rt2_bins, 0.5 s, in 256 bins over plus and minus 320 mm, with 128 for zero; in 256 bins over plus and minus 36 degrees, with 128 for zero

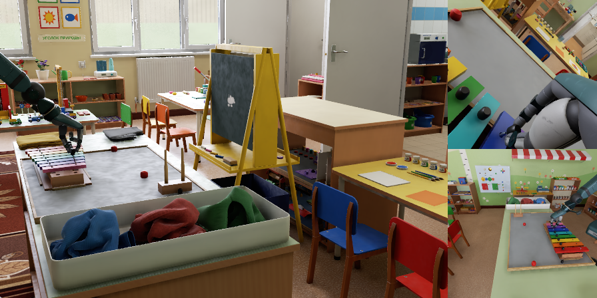R 268 436 104, 0 0 -100, 43 90 0, 2, tips 15 35 125, 16 59 126, 7 45 63. Base. Camera 1766 -511 534, -62 74 -25, 76 64 0

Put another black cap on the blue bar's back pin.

0 127 128 126 131 126 129 255 128 128 128 128 128 128 128 128 128 128 128 128
